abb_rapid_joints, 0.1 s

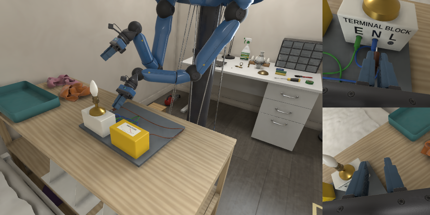R joints 0 10 142 160 100 15, 525 -292 327, 74 -33 -59, -45 -89 -6, 31. L joints -50 24 72 -43 -62 -123, 578 -179 91, 80 -4 -60, -4 -100 0, 12. Torso joints 662. Base. Camera 1163 527 590, -71 -50 -49, -58 81 2
T_ROB_R: MoveAbsJ [0.3,9.9,142.2,160.4,99.9,15.2], vmax, fine, tool0;
T_ROB_R: g_MoveTo 30.6;
T_ROB_L: MoveAbsJ [-50.5,24.1,71.5,-42.6,-61.6,-122.9], vmax, fine, tool0;
T_ROB_L: g_MoveTo 11.6;
Set_torso [662.0];
Set_base [0.0,0.0,0.0];

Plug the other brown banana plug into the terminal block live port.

T_ROB_L: MoveAbsJ [-51.2,29.7,59.8,-44.7,-56.1,-118.7], vmax, fine, tool0;
T_ROB_L: g_MoveTo 0.2;
Set_base [0.1,0.0,0.0];
